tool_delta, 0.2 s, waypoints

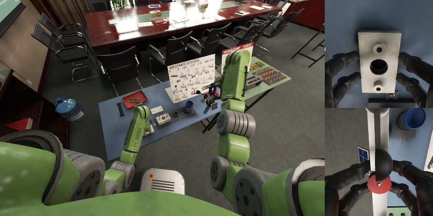R 341 535 458, 0 100 -1, -42 1 91, 16, tips 18 -15 145, 18 17 145, -18 17 145, -18 -16 145. L -121 780 325, 0 100 0, -41 0 91, 55, tips 18 35 146, 18 -35 146, -18 -35 146, -18 35 146. Base. Camera 808, 0 83 56, 100 0 0

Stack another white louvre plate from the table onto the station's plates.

R500500499500500500485t501539473i500447454m500448458r500551456 L500500500500500500487t500493499i500511498m500511498r500489498
